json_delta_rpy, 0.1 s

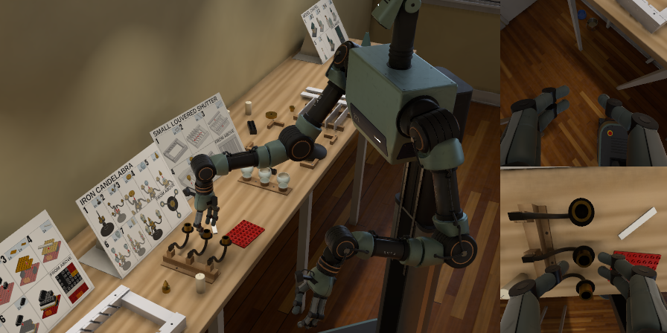R 569 -225 108, -1 -1 -100, -71 -71 1, 42, tips 0 -30 146, 12 29 147, -12 29 147. L 448 327 189, 47 10 -88, 3 -99 -10, 42, tips 0 30 146, 12 -29 147, -12 -29 147. Base. Camera 943 1423 1424, -26 -80 -54, -95 30 0

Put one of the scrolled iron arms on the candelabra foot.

{"right": {"position": {"x": 0.0, "y": 0.4, "z": -5.9}}}
